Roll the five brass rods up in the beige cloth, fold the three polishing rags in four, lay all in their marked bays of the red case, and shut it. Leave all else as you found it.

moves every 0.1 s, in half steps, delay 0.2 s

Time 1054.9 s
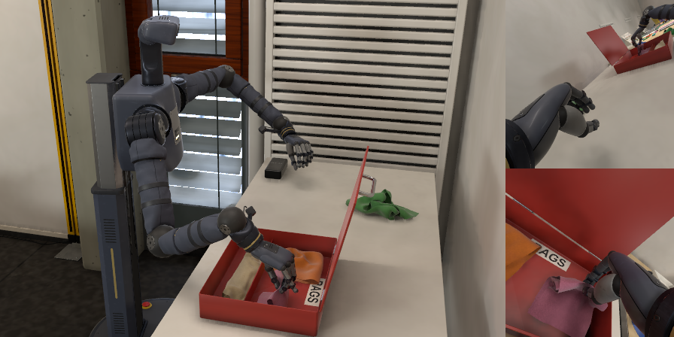C522 R519714577515599500596486474001t512533625i519547624m505550627r488547622l472588609e434708625 L543709774513583445458555572021t515472625i521436626m504435626r487436621l472433610e471641850

R524524493501500502500
R524524493501500502500
R522526494499500503500
R520526495499500503500
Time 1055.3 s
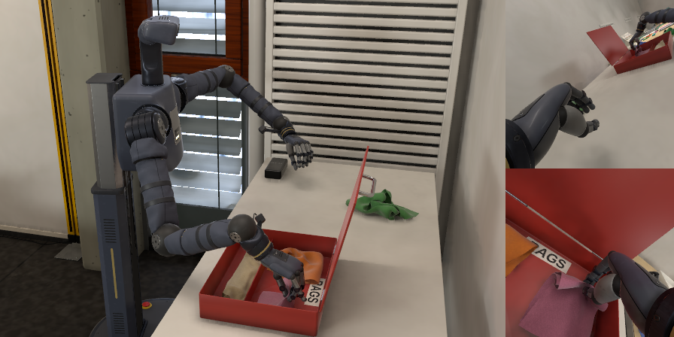C522 R524719576512599501596488474001t512533625i519547624m505550627r488547622l472588609e438707624 L543709774513583445458555572021t515472625i521436626m504435626r487436621l472433610e471641850

R519528496501500502500
R516526496
R512522498
R508518498
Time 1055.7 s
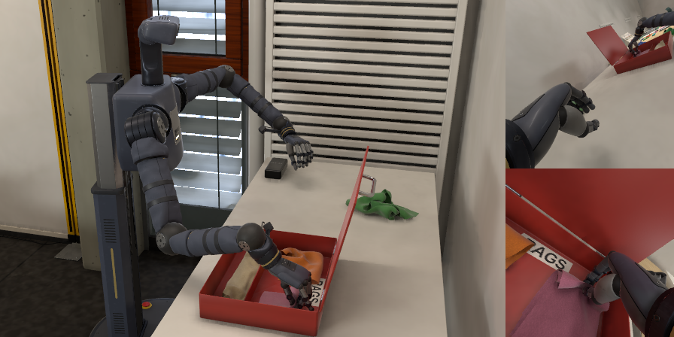C522 R529726575510599501596490474001t512533625i519547624m505550627r488547622l472588609e441706624 L543709774513583445458555572021t515472625i521436626m504435626r487436621l472433610e471641850

R504510500
hold
R500502500
hold
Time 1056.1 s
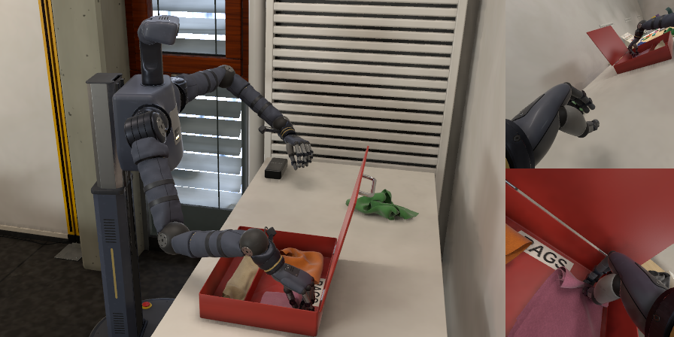C522 R530728574511599501596490474001t512533625i519547624m505550627r488547622l472588609e442706625 L543709774513583445458555572021t515472625i521436626m504435626r487436621l472433610e471641850

hold
R498502501499500498500
R498504501499500494500t505518494i501494498m499497497r500504500l499498501
R497504502498500492500t504507498i502507501m499507499r499511500l500486501
R496504500499500494500t503498500i502515501m499513500r499513501l501482501
Rt502496500i501516501m500513499r499512500l501482499
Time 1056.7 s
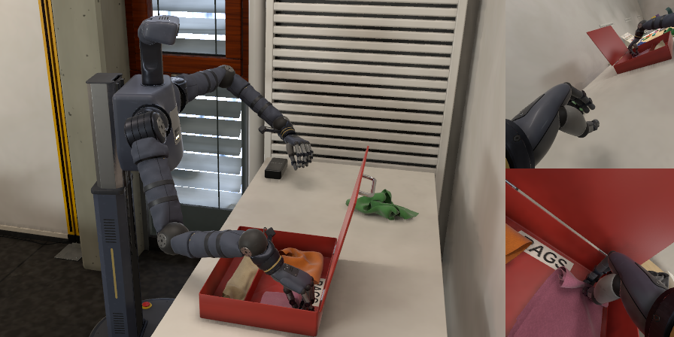C522 R530728574513599500596488474001t512533624i519547625m505550626r488547622l472588610e442707625 L543709774513583445458555572021t515472625i521436626m504435626r487436621l472433610e471641850

Rt501494500i501516499r501508500
R500500500t500497500i500506499m500503499r500505499
Rr501502500l500498499
Ri500497500
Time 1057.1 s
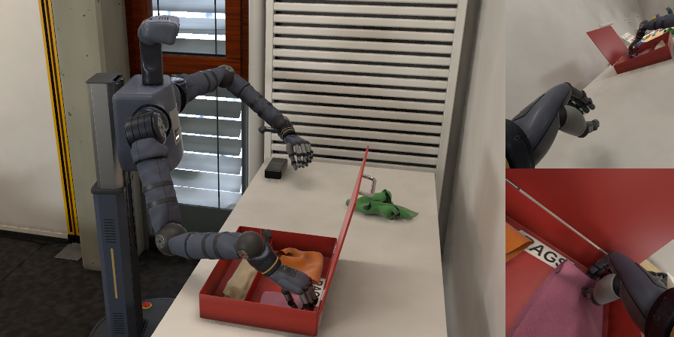C522 R530729574515599500595485474017t515531624i521563626m504563625r487562622l472568610e440708626 L543709774513583445458555572021t515472625i521436626m504435626r487436621l472433610e471641850

hold
Rt501506499i500498500m500499500r500496500l500496500
Rt501513496i500495498m500497499
Rt502517495i499493498m500496499r500496500
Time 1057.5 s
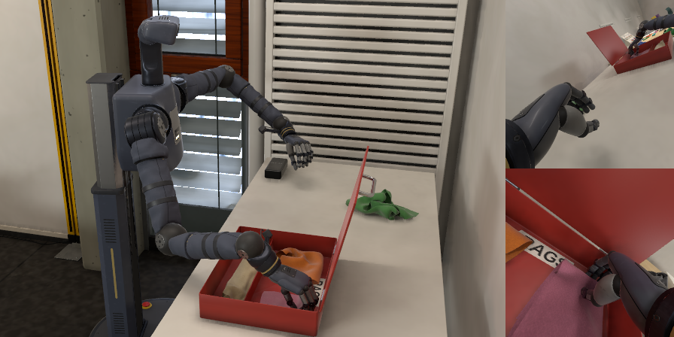C522 R530729574515599500595485474019t515530624i521564625m504564625r488564622l472565609e440708626 L543709774513583445458555572021t515472625i521436626m504435626r487436621l472433610e471641850

Rt501511497l500498500
Rt500503500i500498500
Rt500499501i500499500m500499500r500498500l500498500
Rt500498501
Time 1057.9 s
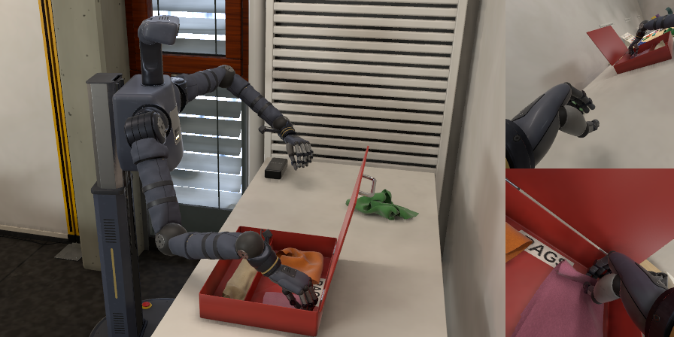C522 R530729574515599500595485474004t516541622i520560624m504561624r488559622l472561609e440708626 L543709774513583445458555572021t515472625i521436626m504435626r487436621l472433610e471641850

R500500500499500498500t500498501r500498500
R502498499498500497500t500496501i500501500m500501501r500501500l500501500
R503498501498500492500t499491502i500504501m500504501r500506500l500506500
R504496500497502486500t499489502i500506501m500506501r500509500l500509500
R506494499497502483500
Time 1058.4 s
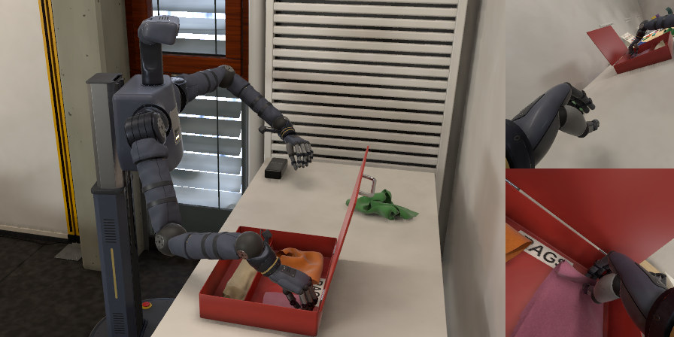C522 R530729574517598499595483475007t516538623i521560625m504561625r488558622l472560609e440708627 L543709774513583445458555572021t515472625i521436626m504435626r487436621l472433610e471641850

R506494499496500481500t500495500i500503500
R504494500494500481500
R504494500495502482500
R504494500496500481500
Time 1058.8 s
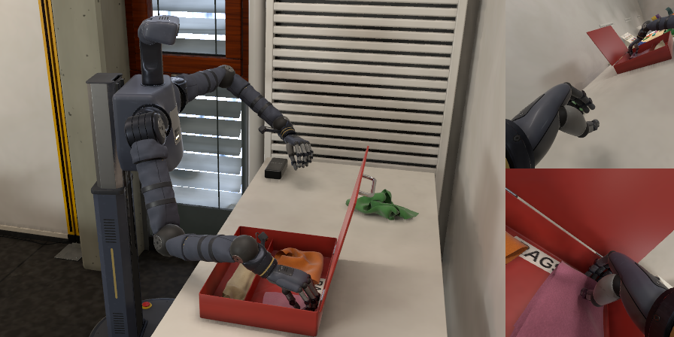C522 R532727574530595496592470475023t515528624i521566625m504566625r488566622l472569609e438710629 L543709774513583445458555572021t515472625i521436626m504435626r487436621l472433610e471641850

R502494499496500481500
R500496500495502482500
R502496499497500486500
R502498499497500490500
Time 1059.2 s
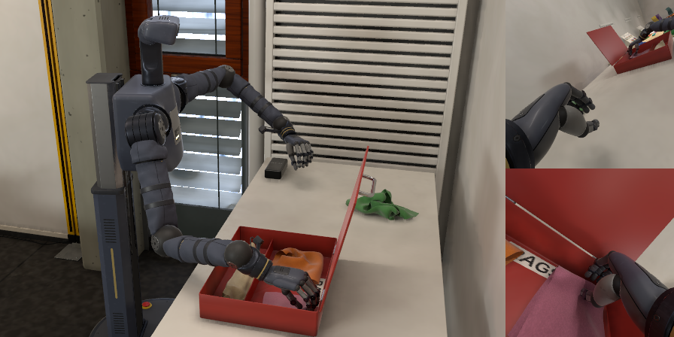C522 R533726574543590492587457475023t515528624i521566625m504566625r488567622l472569609e436713633 L543709774513583445458555572021t515472625i521436626m504435626r487436621l472433610e471641850

hold
R498500501499500498500
hold
hold
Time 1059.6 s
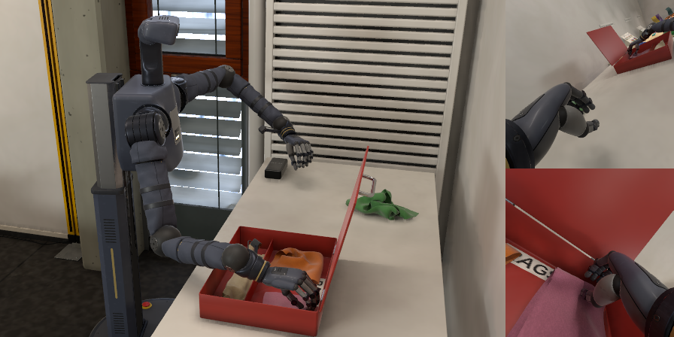C522 R534725574548587490584451476023t515528624i521566625m504566625r488567622l472569609e435714635 L543709774513583445458555572021t515472625i521436626m504435626r487436621l472433610e471641850

hold
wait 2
R495486503501500497500
R485472506500500496500
R475462512499502494500
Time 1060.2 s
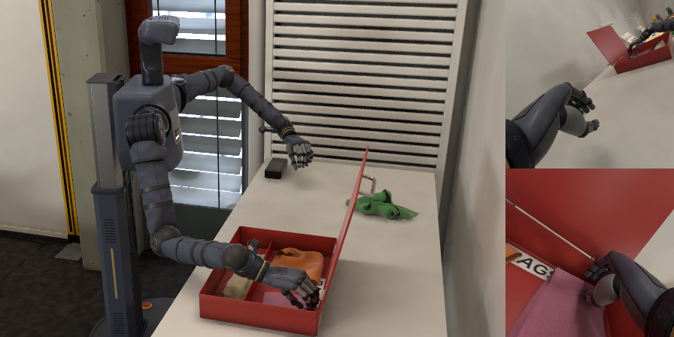C522 R533725574549587490584450476023t515528624i521566625m504566625r488567622l472569609e434714635 L543709774513583445458555572021t515472625i521436626m504435626r487436621l472433610e471641850

R468454516497504490500
R462454522495508487500
R458458527496510484500
R454462529495512482500
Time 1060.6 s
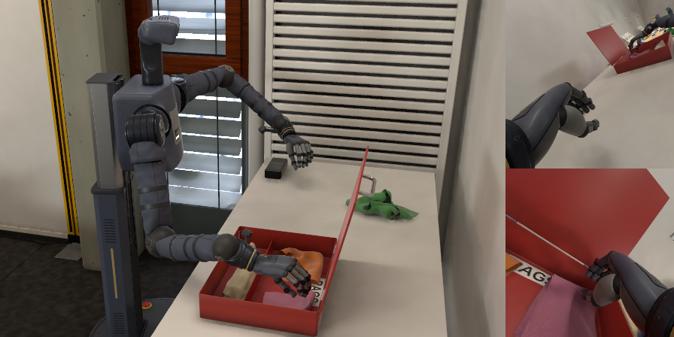C522 R528716577554583487580445475023t515528624i521566625m504566625r488567622l472569609e431716638 L543709774513583445458555572021t515472625i521436626m504435626r487436621l472433610e471641850

R452466530492512482500
R451470535494512481500
R449474536495512482500e459514565
R458482531495510487500e464508553
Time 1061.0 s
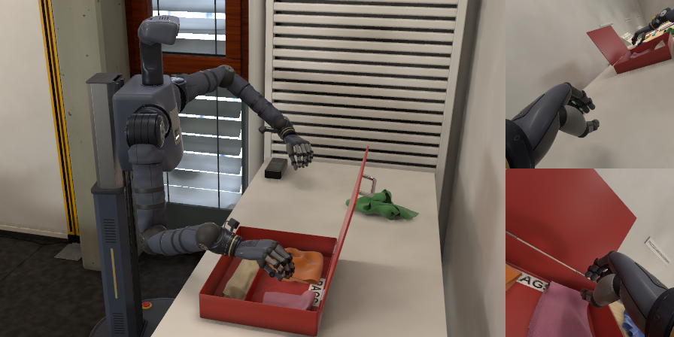C522 R518707583563574478569433472023t515528624i521566625m504566625r488567622l472569609e423720650 L543709774513583445458555572021t515472625i521436626m504435626r487436621l472433610e471641850

R469488522497506490500
R484494512
hold
R500502500500500500500
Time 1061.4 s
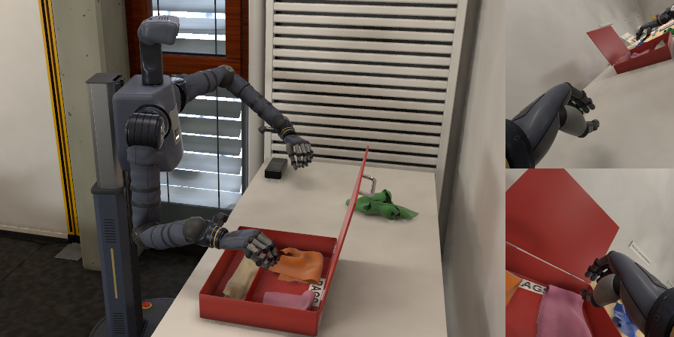C522 R509703589568567471560426470023t515528624i521566625m504566625r488567622l472569609e416723662 L543709774513583445458555572021t515472625i521436626m504435626r487436621l472433610e471641850

hold
hold
R503496501499500498500
R505490501498498497500
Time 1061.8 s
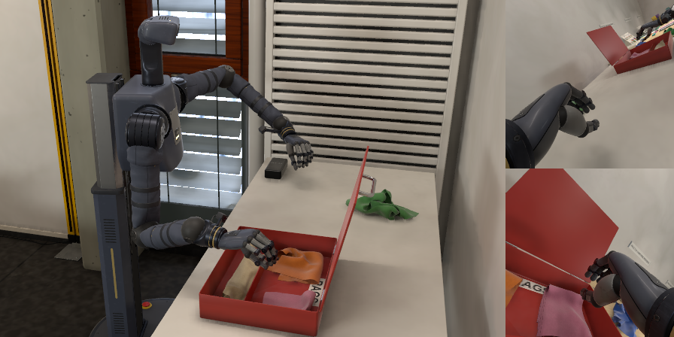C522 R509703589568567471560426470023t515528624i521566625m504566625r488567622l472569609e415723663 L543709774513583445458555572021t515472625i521436626m504435626r487436621l472433610e471641850

R507480505497498490500
R511468507494496485500
R513458511492494482500
R514448513490494478500e495498487
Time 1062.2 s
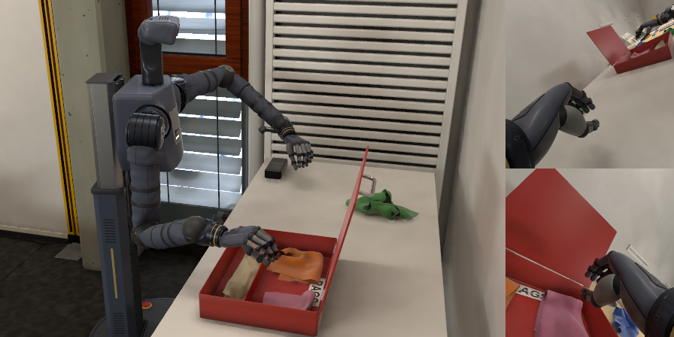C522 R511700590572563471556422472023t515528624i521566625m504566625r488567622l472569609e415723663 L543709774513583445458555572021t515472625i521436626m504435626r487436621l472433610e471641850

R515440514491494475500e494498485
R513432515490494471500e496498484
R509426516490496467500e495498482
R505424513494498465500e494498481
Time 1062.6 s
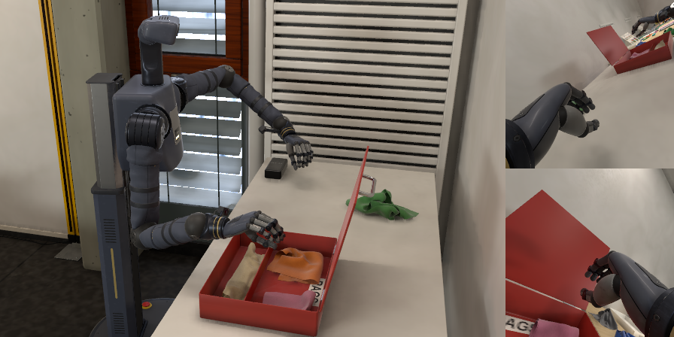C522 R514687593583547470543412481023t515528624i521566625m504566625r488567622l472569609e415722660 L543709774513583445458555572021t515472625i521436626m504435626r487436621l472433610e471641850

R502422512495500464500e495496480
R496424509500502463500e494496478
R491430505505504465500e493496476
R490438499511504466500e493496476
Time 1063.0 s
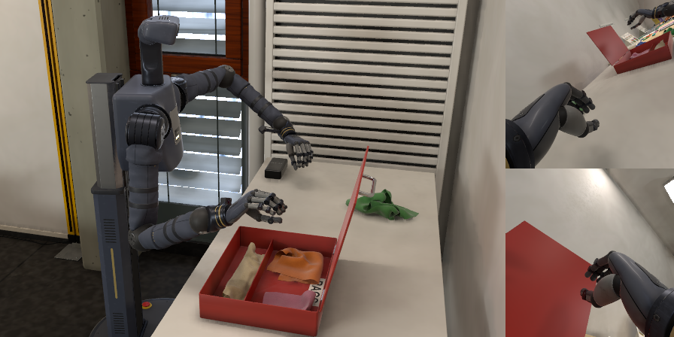C522 R516669595593522469518403485024t515528624i521566625m504566625r488567622l472569609e414722656 L543709774513583445458555572021t515472625i521436626m504435626r487436621l472433610e471641850

R489448493515506470500e495494475
R492462486521508476500e496494477
R496476484526508481500e499494478
R503494485531508489500e498494476
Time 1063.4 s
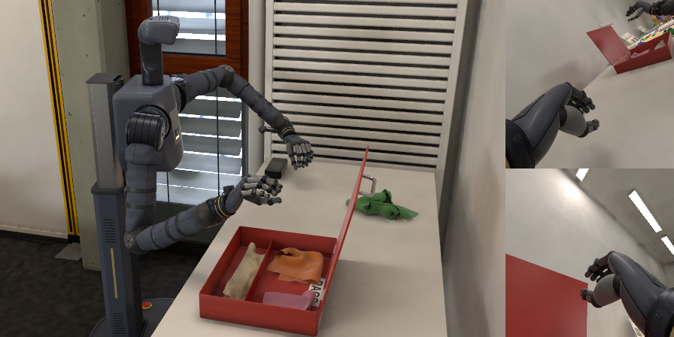C522 R513656595594503466494403476024t515528624i521566625m504566625r488567622l472569609e412721651 L543709774513583445458555572021t515472625i521436626m504435626r487436621l472433610e471641850

R512506489531506501500e498492471
R520516495528504512500e499490466
R527526503523500519500e499488462
R534532515519494529500e498484457
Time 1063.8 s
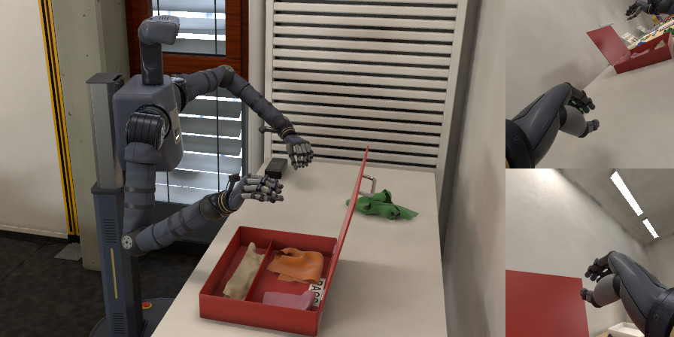C522 R515655591592507462488411456024t515528624i521566625m504566625r488567622l472569609e411719645 L543709774513583445458555572021t515472625i521436626m504435626r487436621l472433610e471641850

R537538529514490536500e499480454
R537546541508486542500e498480453
R533552550503480546500e499478454
R527556559501476550500e500476456
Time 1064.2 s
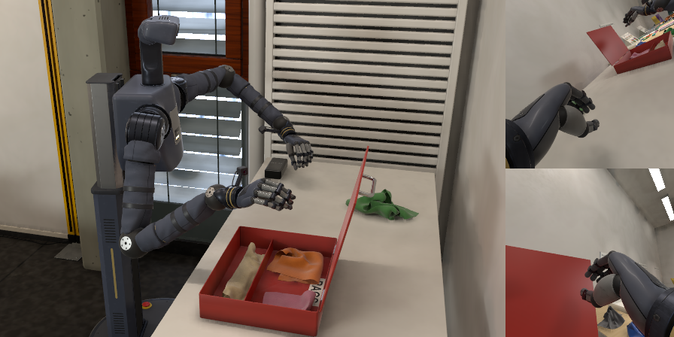C522 R522664596589533469511417445024t515528624i521566625m504566625r488567622l472569609e411716636 L543709774513583445458555572021t515472625i521436626m504435626r487436621l472433610e471641850

R519560565498472549500e499476459
R510562570496468549500e500478461
R501560571493466548500e500478463
R490556568491466544500e501476465
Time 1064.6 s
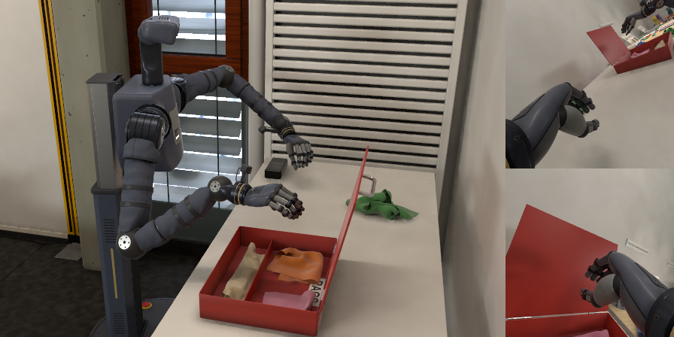C522 R527679610576564485550429451024t515528624i521566625m504566625r488567622l472569609e411711627 L543709774513583445458555572021t515472625i521436626m504435626r487436621l472433610e471641850

R484552565491466540500e500478468
R479546560491466537500e503480473
R477540552491468533500e503482477
R475534544491470528500e502484480
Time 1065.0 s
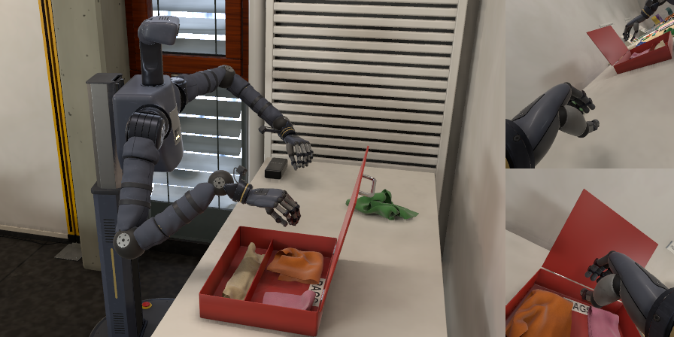C522 R524692625553584496581448472024t515528624i521566625m504566625r488567622l472569609e411707620 L543709774513583445458555572021t515472625i521436626m504435626r487436621l472433610e471641850

R477528536492474523500e502486483
R480520530494480517500e501488486
R484516521496486514500e501492490
R488510511498490508500e501496495
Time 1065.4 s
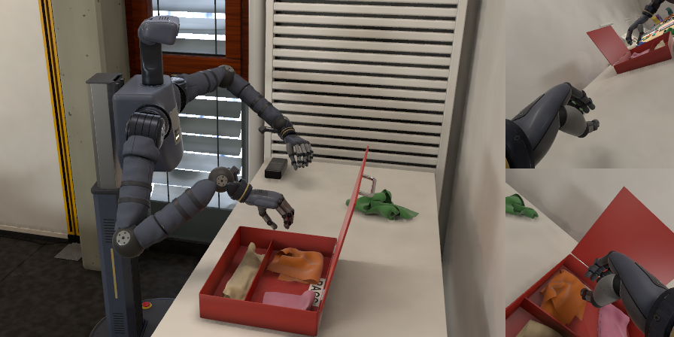C522 R518699635536593499593464494024t515528624i521566625m504566625r488567622l472569609e412703616 L543709774513583445458555572021t515472625i521436626m504435626r487436621l472433610e471641850

R494504506e501498497
Re502498499
hold
hold
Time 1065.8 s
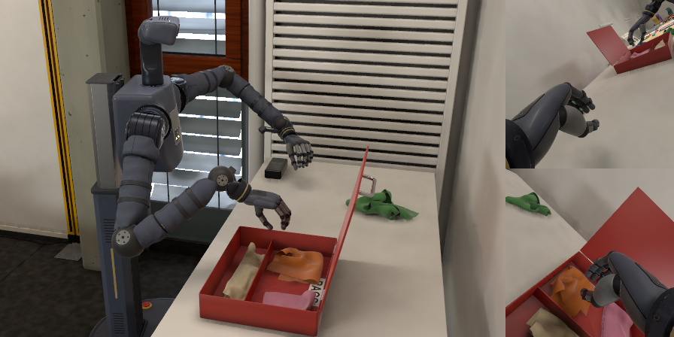C522 R516701638531595500595469500024t515528624i521566625m504566625r488567622l472569609e412702615 L543709774513583445458555572021t515472625i521436626m504435626r487436621l472433610e471641850

R508508502500500504500t500493500i500507500m500507500r500507500l501507500
R516518504500500509500
R525528507500500512500
R528536509499500514500t500497500l500502500
R527540507500500516500
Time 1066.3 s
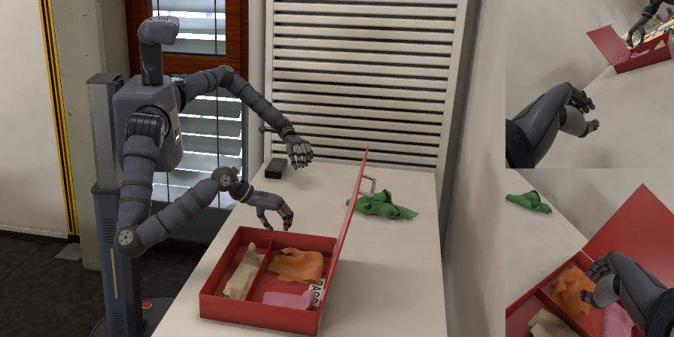C522 R518703638528596500596472500033t515523624i521571625m504571625r488572622l473574609e415702614 L543709774513583445458555572021t515472625i521436626m504435626r487436621l472433610e471641850

R522542506500500516500
R517544506500500516500
R514544504501500513500
R511544503501500511500
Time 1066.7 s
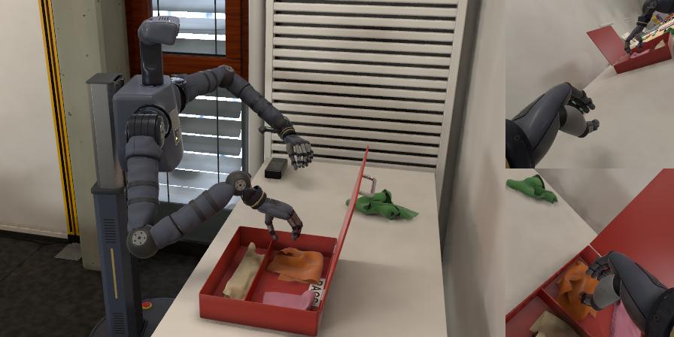C522 R523712640516599500599484500038t515520624i521573625m504573625r488574622l473576609e423703615 L543709774513583445458555572021t515472625i521436626m504435626r487436621l472433610e471641850

R508544502500500509500
R503538501499500505500
R500528500499500503500
R500514500
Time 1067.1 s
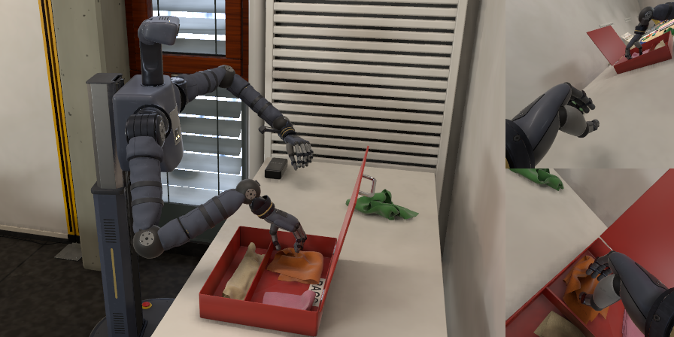C522 R525722640507600500600493500038t515520624i521573625m504573625r488574622l473576609e426704617 L543709774513583445458555572021t515472625i521436626m504435626r487436621l472433610e471641850

hold
hold
R499500503499496503500
R499500505500492504500
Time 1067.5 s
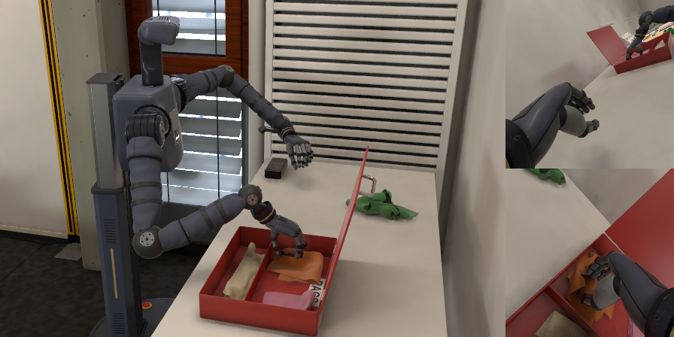C522 R525726640506600500600494500038t515520624i521573625m504573625r488574622l473576609e426705617 L543709774513583445458555572021t515472625i521436626m504435626r487436621l472433610e471641850

R500502507500490504500
R498504508500488504500
R497506506500486504500
R500508504500488504500
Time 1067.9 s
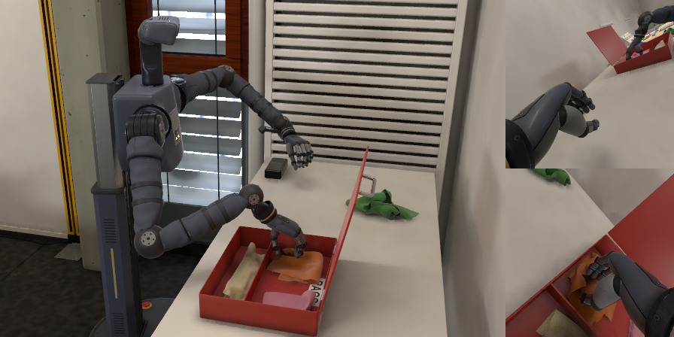C522 R525726641503600500600497505038t515520624i521573625m504573625r488574622l473576609e427704617 L543709774513583445458555572021t515472625i521436626m504435626r487436621l472433610e471641850

R501510502499492503500
R500512500500494500500
R498510501501496497500
R498504501500498493500
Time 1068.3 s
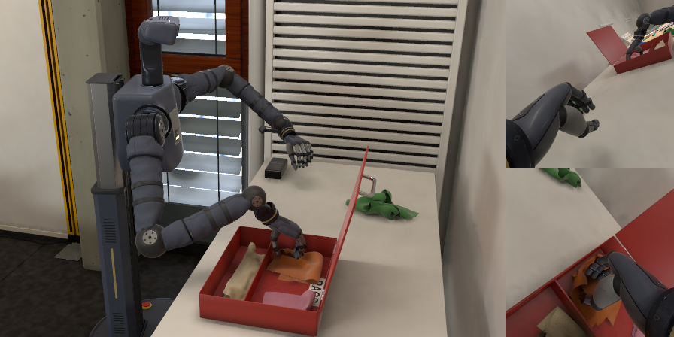C522 R525728642500600500599500514038t515520624i521573625m504573625r488574622l473576609e428703615 L543709774513583445458555572021t515472625i521436626m504435626r487436621l472433610e471641850

R500500500502500487500
R502498499503500485500
R502496496502500483500
R502496496502500483500
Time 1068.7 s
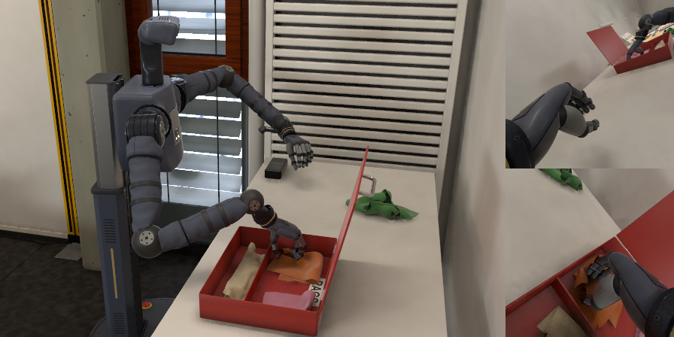C522 R525729643505600501599495515038t515520624i521573625m504573625r488574622l473576609e425703616 L543709774513583445458555572021t515472625i521436626m504435626r487436621l472433610e471641850

R502498499504500484500
R502498499504500484500
R501496497503500485500
R500496496502500483500
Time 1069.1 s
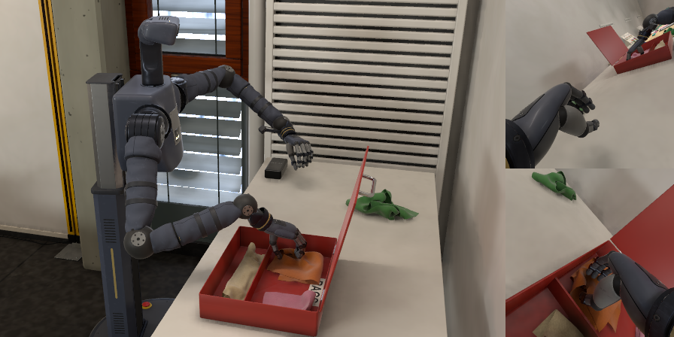C522 R526728642518598503597482515038t515520624i521573625m504573625r488574622l473576609e419704616 L543709774513583445458555572021t515472625i521436626m504435626r487436621l472433610e471641850

R500498496502500483500
R500498496503500485500
R500496496502500487500
R498498497502500492500
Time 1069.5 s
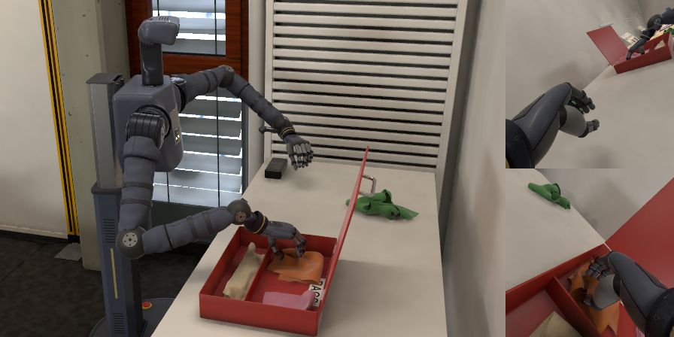C522 R527728641530595505594469515038t515520624i521573625m504573625r488574622l473576609e413705618 L543709774513583445458555572021t515472625i521436626m504435626r487436621l472433610e471641850

R499500498501500495500
hold
hold
hold
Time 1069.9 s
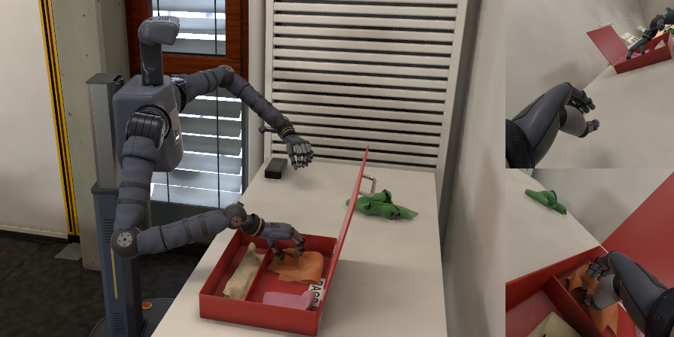C522 R527727641537593506592462515038t515520624i521573625m504573625r488574622l473576609e410705619 L543709774513583445458555572021t515472625i521436626m504435626r487436621l472433610e471641850

R501500502500500504500
R503500501498500508500
R505502501497500511500
R505504501498500513500
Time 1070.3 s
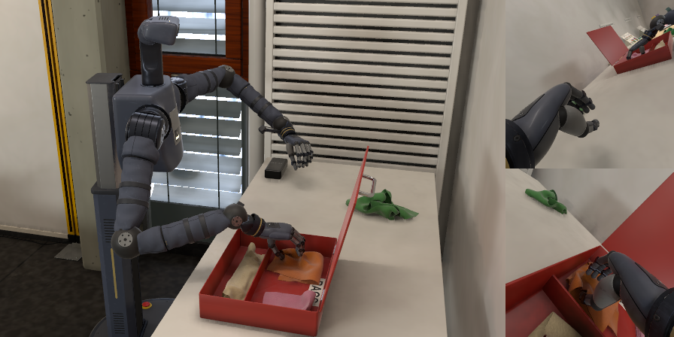C522 R527727641535593506592464515038t515520624i521573625m504573625r488574622l473576609e410705618 L543709774513583445458555572021t515472625i521436626m504435626r487436621l472433610e471641850

R504504500498500513500
R504502500499500510500
hold
hold
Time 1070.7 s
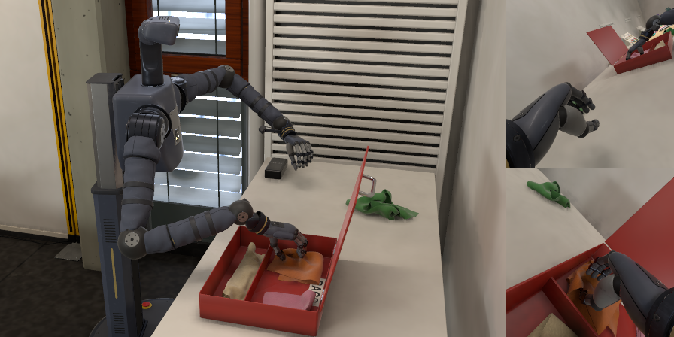C522 R528728641527596504595473515038t515520624i521573625m504573625r488574622l473576609e415705617 L543709774513583445458555572021t515472625i521436626m504435626r487436621l472433610e471641850

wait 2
Rt500509500i500492500m500491500r500491500l500492500
Rt500512500i500488500m500488500r500487500l500488500
Rt500512500i500488500m500487500r500487500l500488500
Rt500510500i500492500m500494500r500494499l500492500
